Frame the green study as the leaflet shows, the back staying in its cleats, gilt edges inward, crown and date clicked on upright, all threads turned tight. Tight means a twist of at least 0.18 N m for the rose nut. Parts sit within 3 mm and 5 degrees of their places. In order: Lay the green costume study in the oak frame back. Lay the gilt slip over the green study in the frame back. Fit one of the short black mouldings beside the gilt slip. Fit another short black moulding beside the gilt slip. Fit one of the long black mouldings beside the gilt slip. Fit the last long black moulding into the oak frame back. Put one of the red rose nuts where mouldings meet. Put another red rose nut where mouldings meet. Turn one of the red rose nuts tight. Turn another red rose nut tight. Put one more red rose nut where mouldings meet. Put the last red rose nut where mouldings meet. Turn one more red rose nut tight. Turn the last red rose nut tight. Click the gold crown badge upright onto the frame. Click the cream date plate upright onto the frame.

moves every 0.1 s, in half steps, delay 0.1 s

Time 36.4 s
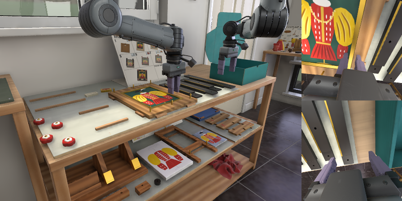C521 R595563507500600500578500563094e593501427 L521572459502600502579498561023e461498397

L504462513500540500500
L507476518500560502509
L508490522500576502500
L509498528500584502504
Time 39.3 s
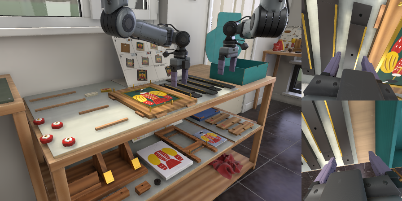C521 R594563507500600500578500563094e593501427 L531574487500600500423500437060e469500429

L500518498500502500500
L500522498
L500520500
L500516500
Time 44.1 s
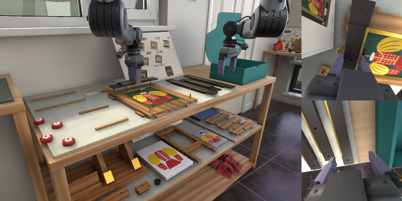C521 R594563507500600500578500563094e593501427 L475569484500600500562500422043e468499396

L496508501
L500508500
L500506500
hold
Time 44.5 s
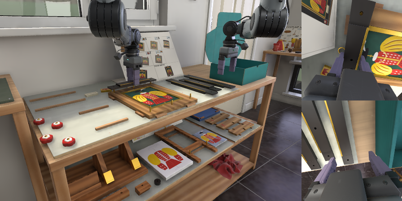C521 R594563507500600500578500563094e593501427 L474571484500600500562500422043e467499397

hold
L500500500
hold
L500502500
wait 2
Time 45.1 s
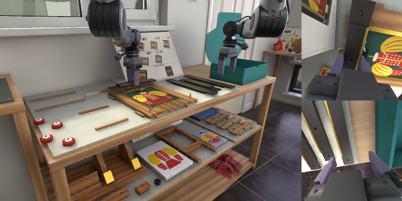C521 R594563507500600500578500563094e593501427 L474571484500600500562500422043e467499397

hold
L500500502
hold
L500504502
L500510502
L498514502
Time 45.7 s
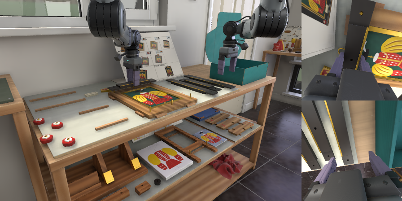C521 R595563507500600500578500563094e593501427 L474572485500600500562500422043e467499398

L498516502
L500516500
L500512500
L500506500
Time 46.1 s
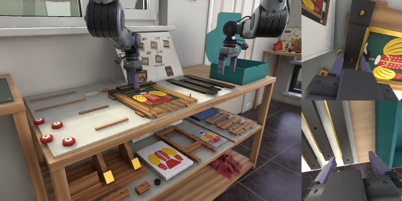C521 R594563507500600500578500563094e593501427 L474576485500600500563500422043e465499398

hold
hold
L498504500500500500513
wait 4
L500500500
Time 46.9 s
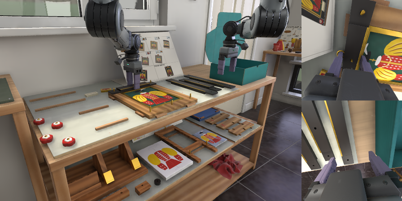C521 R594563507500600500578500563094e593501427 L473576485500600500563500422056e465499398

hold
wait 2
L500490500
L500476500
R494500501 L500462500
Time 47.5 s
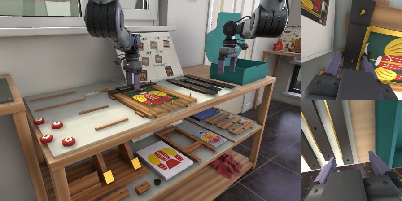C521 R594563507500600500578500563094e593501427 L473575485500600500563500422056e466499398

R482502501500500500490 L500454500
R457504504 L500462500
R434504506500500500480 L500478500
R415504509
